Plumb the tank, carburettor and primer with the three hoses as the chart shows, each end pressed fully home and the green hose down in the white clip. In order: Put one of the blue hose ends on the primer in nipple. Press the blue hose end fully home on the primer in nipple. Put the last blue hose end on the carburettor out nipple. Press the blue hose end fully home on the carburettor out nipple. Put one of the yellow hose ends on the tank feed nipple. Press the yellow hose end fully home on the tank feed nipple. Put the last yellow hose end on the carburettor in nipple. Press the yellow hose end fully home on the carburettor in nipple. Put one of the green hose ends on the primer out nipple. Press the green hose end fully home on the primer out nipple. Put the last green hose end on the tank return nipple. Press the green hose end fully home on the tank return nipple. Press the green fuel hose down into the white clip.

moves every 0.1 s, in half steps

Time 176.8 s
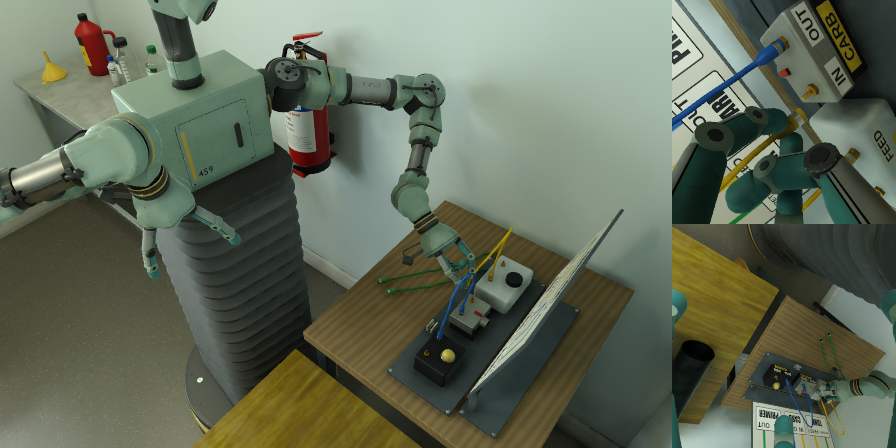C544 R430654407508596526562475574142t500418647i571541647m429541647e359614378 L569743452554554436466584542017t500471602i511500646m490501645e548674549

L515512481
L508510488
L506506493
hold
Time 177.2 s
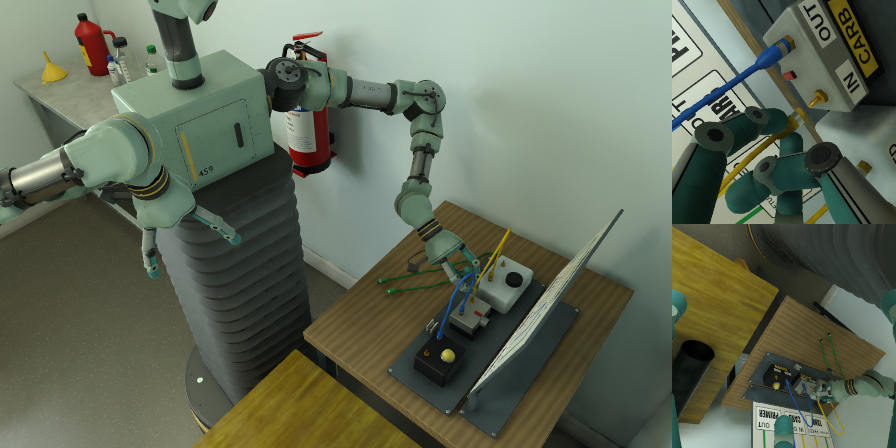C544 R430654407508596526562475574142t500418647i571541647m429541647e359614378 L571745449555552435467585540017t500471602i511500646m490501645e548676546

hold
hold
L498500501497500497500
L498502501494500492500
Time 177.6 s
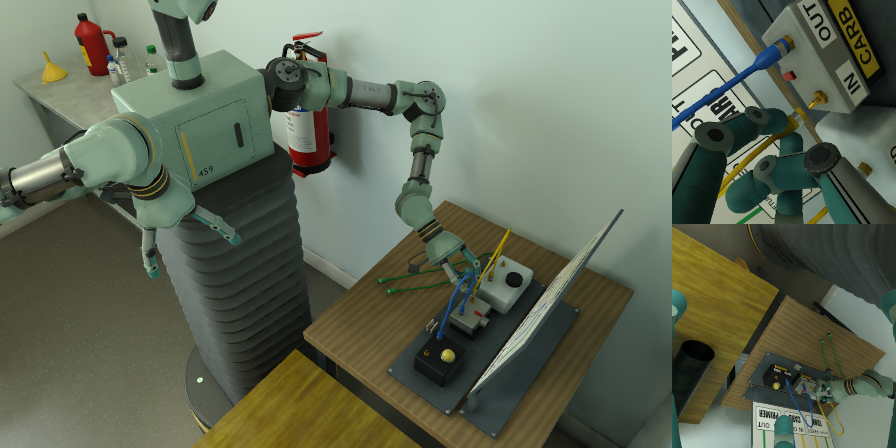C544 R430654407508596526562475574142t500418647i571541647m429541647e359614378 L571746449555551434468586540017t500471602i511500646m490501645e548676546

L498506501491500489500
L498506501489500489500
L498510501492500492500
L498510501
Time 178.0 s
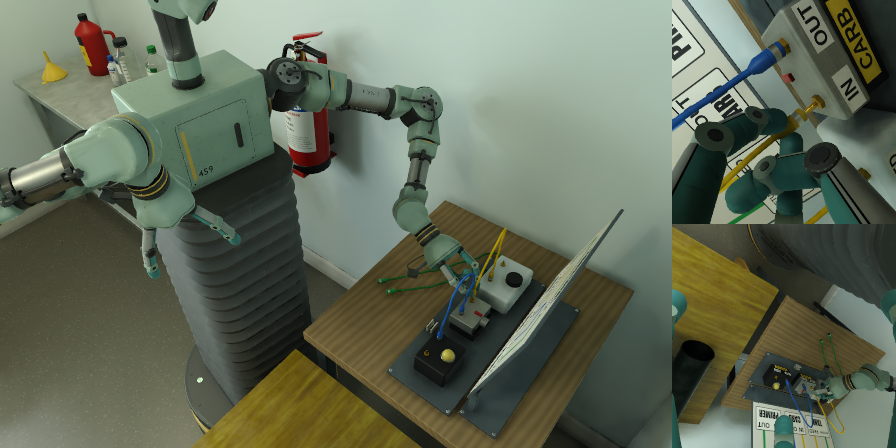C544 R430654407508596526562475574142t500418647i571541647m429541647e359614378 L571748449558544432473590535017t500471602i511500646m490501645e547680546

L498512501
L498512501
L497510503
L497510503
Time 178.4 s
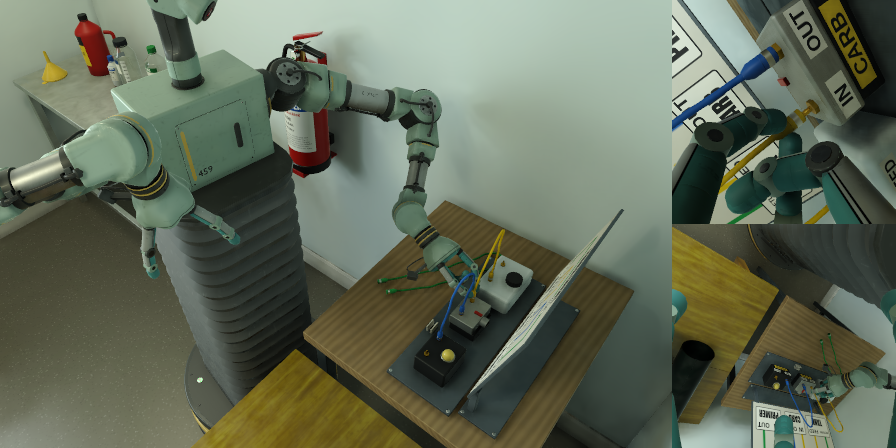C544 R430654407508596526562475574142t500418647i571541647m429541647e359614378 L571749449559543431474590534017t500471602i511499646m490500645e546682546

hold
L498508501
hold
hold
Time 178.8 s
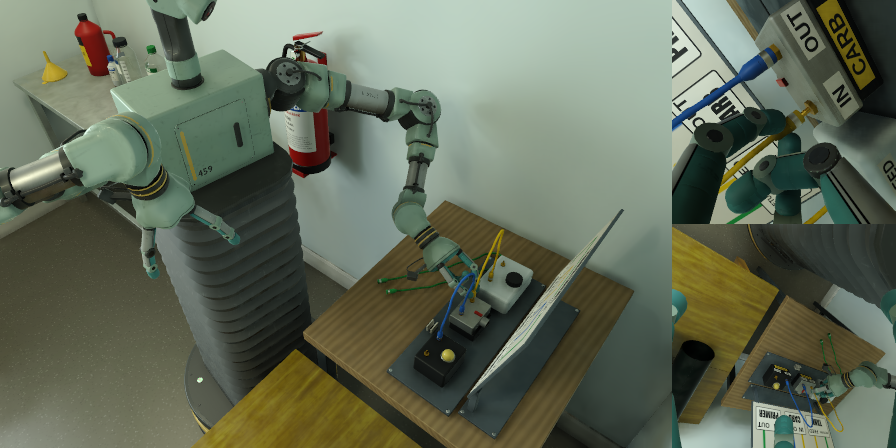C544 R430654407508596526562475574142t500418647i571541647m429541647e359614378 L571749449559543431474590534017t500471602i510499646m490499646e546682546

L498510501
L495512503
L495516503
L495518505
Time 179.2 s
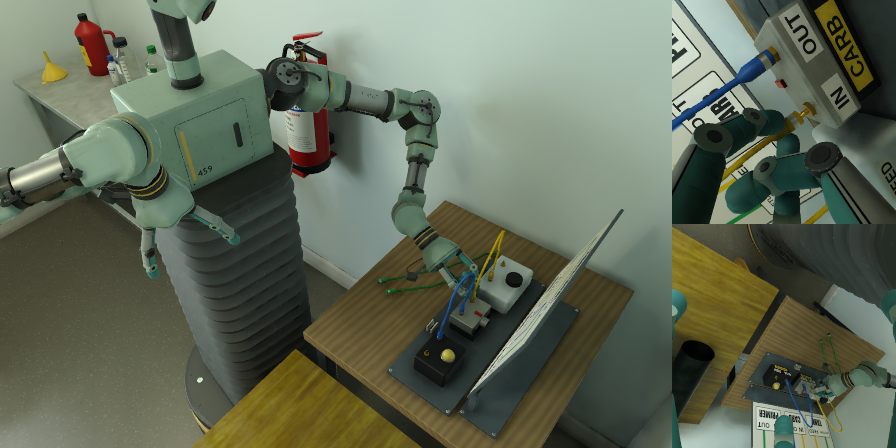C544 R430654407508596526562475574142t500418647i571541647m429541647e359614378 L571750449559543431474590534017t500471602i510498646m490498646e546683545

hold
hold
hold
Li483505490m518505490
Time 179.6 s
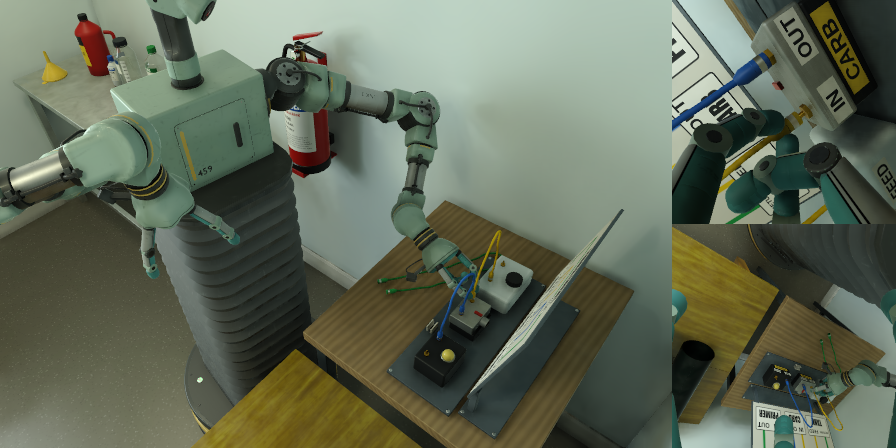C544 R430654407508596526562475574142t500418647i571541647m429541647e359614378 L571750449559543431474590534017t500471602i510497647m490497646e546683545

Li515492500m487492499
Li513493498m487493498
Li513493498m486494498
Li507495500m490494500
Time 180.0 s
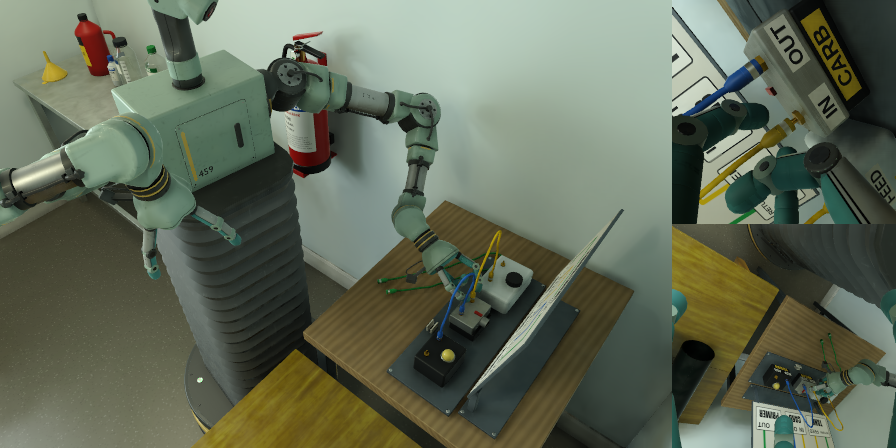C544 R431654407507596526562475574142t500418647i571541647m429541647e359614378 L571752449558544432473590535036t500471602i523491644m478490644e546684545

Li500498502m498497502
Li497499502m503499502
Li496500501m504501502
hold
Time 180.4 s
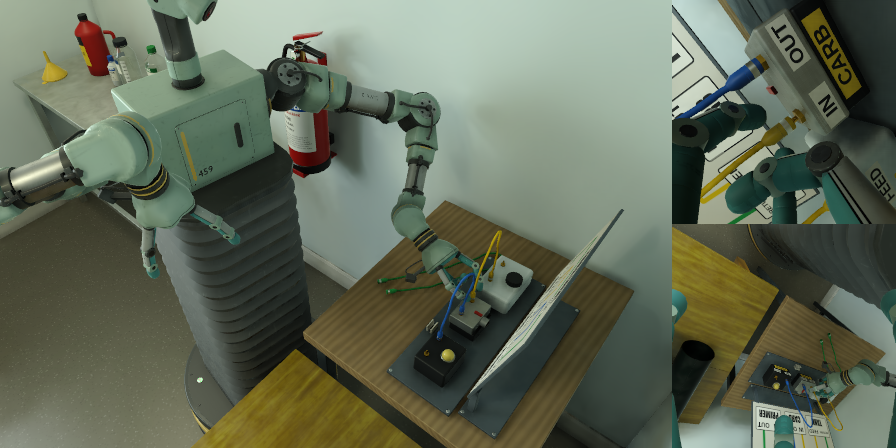C544 R430654407508596526562475574142t500418647i571541647m429541647e359614378 L571752450558544432473590535035t500471602i521489646m479489646e546683545

hold
Lm501500500
hold
hold
Lm501500500
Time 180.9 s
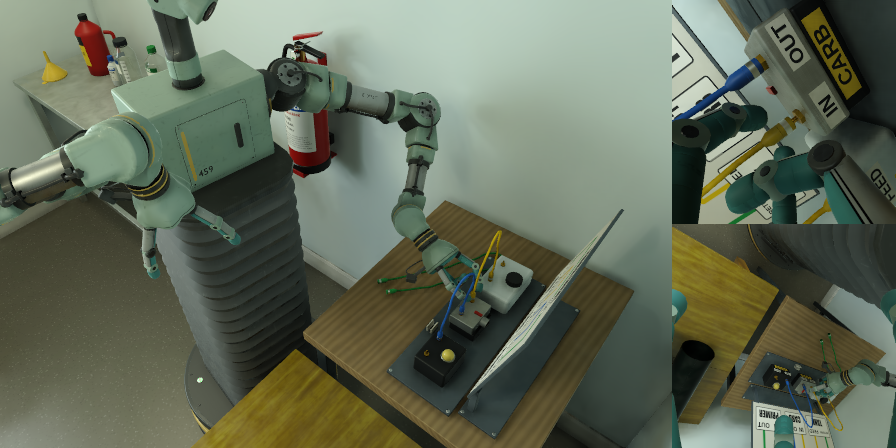C544 R430654407508596526562475574142t500418647i571541647m429541647e359614378 L571752450558544432473590535034t500471602i520489646m480489646e546683545

hold
L500492500
L500486500499498502500
L499480498499498504500
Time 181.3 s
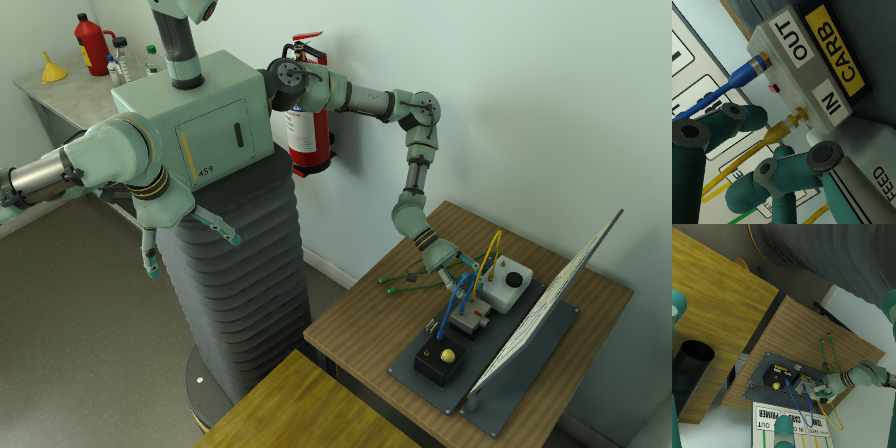C544 R430654407508596526562475574142t500418647i571541647m429541647e359614378 L571751449558544432473590535034t500471602i520489646m480489646e546683545

L498480499
L498484499
hold
hold
